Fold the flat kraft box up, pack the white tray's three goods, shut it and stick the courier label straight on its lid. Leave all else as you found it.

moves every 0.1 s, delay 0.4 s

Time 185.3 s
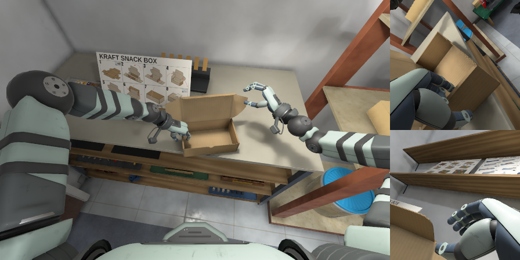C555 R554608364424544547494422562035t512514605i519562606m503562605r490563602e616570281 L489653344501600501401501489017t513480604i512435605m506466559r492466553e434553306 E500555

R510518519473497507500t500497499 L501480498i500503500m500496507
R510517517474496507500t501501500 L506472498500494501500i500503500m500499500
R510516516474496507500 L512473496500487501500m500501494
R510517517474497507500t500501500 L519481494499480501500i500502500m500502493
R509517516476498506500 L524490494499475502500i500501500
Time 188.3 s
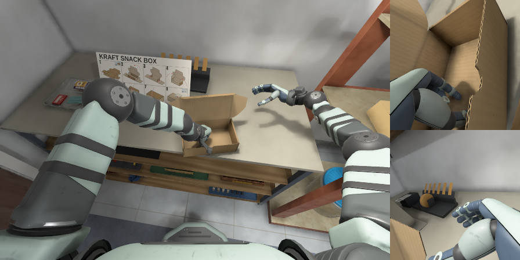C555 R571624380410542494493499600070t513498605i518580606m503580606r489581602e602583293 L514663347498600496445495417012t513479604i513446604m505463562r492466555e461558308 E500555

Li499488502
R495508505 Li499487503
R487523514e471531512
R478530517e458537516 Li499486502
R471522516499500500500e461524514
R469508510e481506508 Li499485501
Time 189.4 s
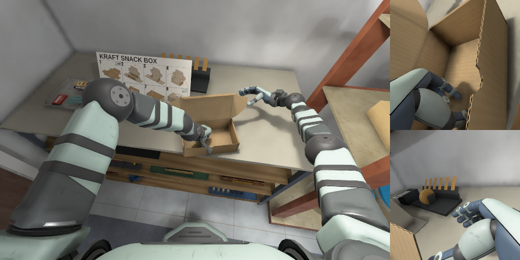C555 R558633387410543493492500600070t513498605i518580606m503580606r489581602e588594299 L514663347498600496444495417012t513479604i513445605m505463562r492466555e461558308 E500555

R483495476500499500500 Li499482501
R476495483t502497499
R472495491 Li499481501
R470497498t503497499
R474498502 Li498481501
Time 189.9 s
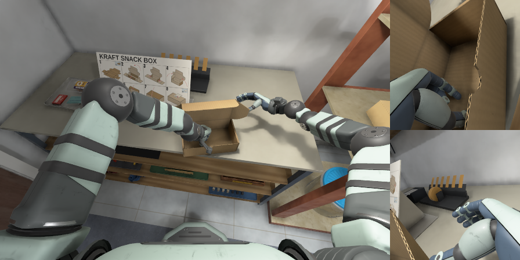C555 R554631375410542494493500600068t511500605i518580606m503580606r489581602e603578294 L514663347497600496445495417013t513479604i513445605m505463562r492466555e460558308 E500555

R485500502
R495500501t502499500 Li498481502
L498509498498500502500i498480502
hold
Rt501500501 L498510498
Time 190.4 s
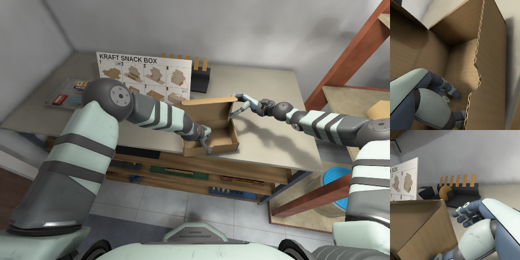C555 R541629371410542493492500600071t513497604i518580606m503580606r489581602e603572295 L514663347497600496444495417013t513479604i513443605m505463562r492466555e461558309 E500555

Rt500501501 Li499479500
hold
R500502502
R500502503t500502500 Li498479500
Li498478500
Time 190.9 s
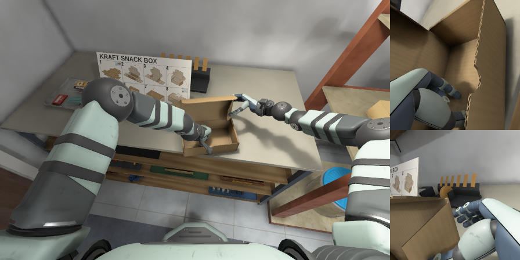C555 R540629371410542493492500600072t514496604i518580606m503580606r489581602e602572295 L514662347497600496445495417013t513479604i513444606m505463562r492466555e461558309 E500555

Rt499502500
Rt499502500
hold
R498501500t499500500i500498500m500497500r500498500
R495503500i500496500m500496500r500496500
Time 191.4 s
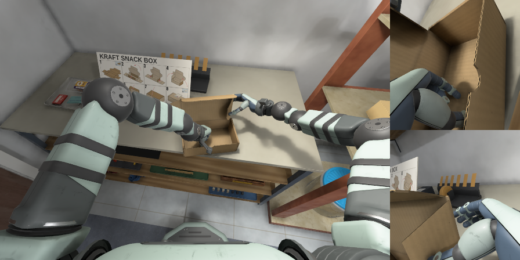C555 R540630372410542493492500600070t514497605i518580606m503580606r489581602e602573295 L514663347497600496445495417014t513479604i513443605m505463562r492466555e461558309 E500555

R493504500m500496500 Li498478501
R492504499i500496500m500495500r500496500
R492504499i500496500m500495500r500496500
R492504499m500495500r500496500
R492504500i500496500m500495500r500495500
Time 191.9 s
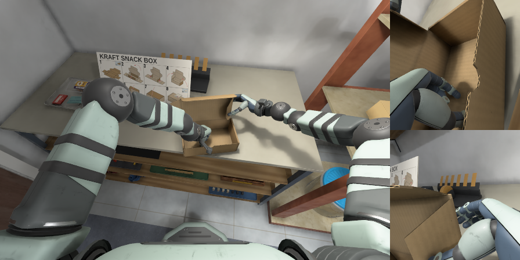C555 R539630372410542493492500600067t513497604i518577606m503577606r490578602e601573296 L514663347497600496445495417014t513479604i513443605m505463562r492466555e461558309 E500555

R492504500i500496500m500495500r500496500
R493504500m500495500r500495500
Ri500496500m500494500r500495500
Ri500496500m500494500r500495500
Ri500496500m500494500r500495500
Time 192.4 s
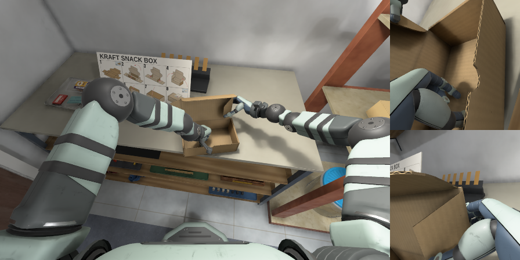C555 R536632371410542493492500600062t512497604i518573606m503571606r490573602e600574297 L514662347497600496445495417014t513479604i513442605m505463562r492466555e461558309 E500555

Ri500495500m500494500r500495500
Ri500495500m500494500r500495500
Ri500494500m500494500r500494500
Ri500494500m500494500r500494500 Li498477500
Ri500494500m500494500r500494500
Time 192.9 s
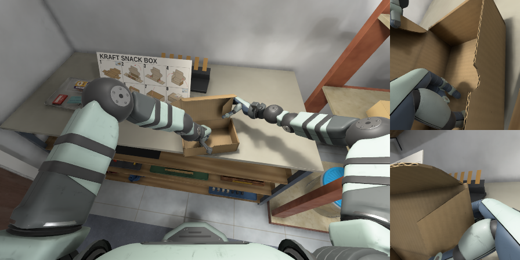C555 R534633371410542493492500600055t512497604i518567606m503563606r490566602e599574297 L514662347497600496445495417014t513479604i513442605m505463562r492466555e461558309 E500555

Ri500494500m500494500r500494500
Ri500494500m500494500r500494500
Ri500494500m500494500r500494500
Ri500493499m500494499r500494500
Ri500493499m500494499r500494500
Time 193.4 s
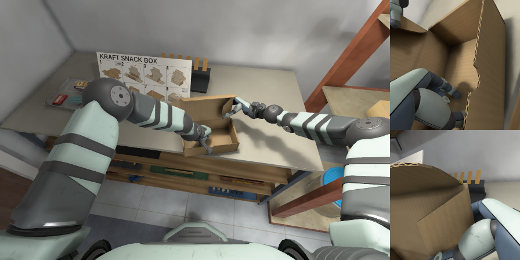C555 R534633371410542493492500600046t512497604i518558606m503553606r490556602e599574297 L514662347497600496445495417014t513479604i513442605m505463562r492466555e461558309 E500555

Ri500494500m500495500r500494500
Ri500496500r500494500
Ri500495500m500500499
Rt500503501i500498500m500498499r500496499
Rt500509501i499496498m500497498r500496499
